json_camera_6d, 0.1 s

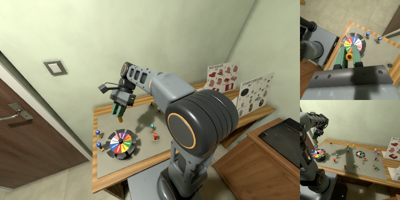R -145 57 465, -34 93 11, -85 -36 39, 16. Base. Camera 674, 0 -75 -66
{"arm": {"position": [-0.145, 0.057, 0.465], "rotation": [-0.406, -0.040, -0.913, -0.848, -0.357, 0.393], "gripper": 0.016}, "base": [0.000, 0.000, 0.000]}

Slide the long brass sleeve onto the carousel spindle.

{"arm": {"position": [-0.152, 0.066, 0.457], "rotation": [-0.406, -0.040, -0.913, -0.848, -0.356, 0.392], "gripper": 0.000}, "base": [0.000, 0.000, 0.000]}
